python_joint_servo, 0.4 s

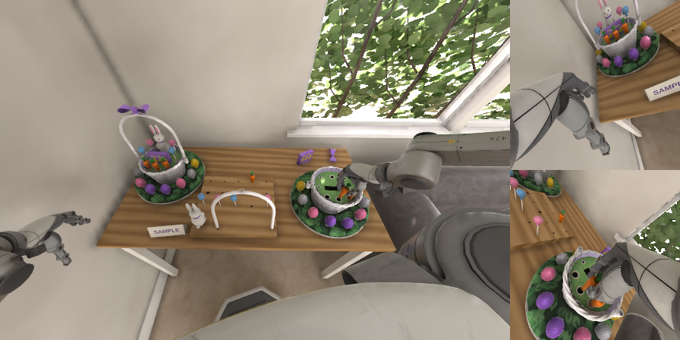R joints 87 115 -124 126 -124 18 -142, 377 -449 194, 0 0 -100, 99 17 0, 16, tips 16 34 134, 26 66 136, 7 66 135, -11 46 62. L joints -11 58 0 134 38 -72 35, 465 441 185, 0 0 -100, -100 0 0, 104, tips 9 10 133, 25 -112 135, 6 -113 135, -11 -113 131. Torso joints 784. Base. Head -17 49. Camera 127 -23 719, 63 -19 -75, -29 -96 0
right.servo_j([1.516, 2.009, -2.167, 2.195, -2.156, 0.310, -2.474])
right.gripper.move(0.016)
right.move_thumb(0.016, 0.034, 0.134)
right.move_index(0.026, 0.066, 0.136)
right.move_middle(0.007, 0.066, 0.135)
right.move_ring(-0.011, 0.046, 0.062)
left.servo_j([-0.198, 1.012, -0.003, 2.343, 0.661, -1.257, 0.615])
left.gripper.move(0.104)
left.move_thumb(0.009, 0.010, 0.133)
left.move_index(0.025, -0.112, 0.135)
left.move_middle(0.006, -0.113, 0.135)
left.move_ring(-0.011, -0.113, 0.131)
torso.move(0.784)
base.move(0.000, 0.000, 0.000)
head.move(-0.298, 0.851)

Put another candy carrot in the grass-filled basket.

right.servo_j([1.525, 1.957, -2.199, 2.196, -2.300, 0.320, -2.313])
right.gripper.move(0.001)
right.move_thumb(0.017, 0.041, 0.132)
right.move_index(0.025, 0.061, 0.135)
right.move_middle(0.007, 0.063, 0.134)
head.move(-0.296, 0.851)
